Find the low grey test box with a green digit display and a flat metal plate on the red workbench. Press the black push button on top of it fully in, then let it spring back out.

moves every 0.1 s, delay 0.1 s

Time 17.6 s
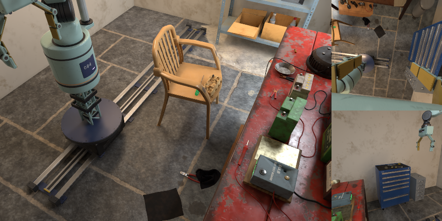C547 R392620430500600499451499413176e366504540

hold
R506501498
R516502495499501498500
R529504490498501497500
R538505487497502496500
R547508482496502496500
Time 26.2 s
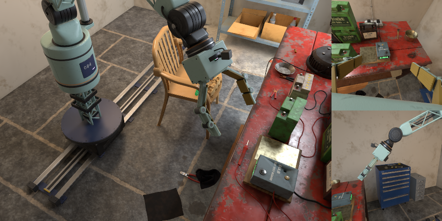C547 R554652382546574451427500431176e438550503

done
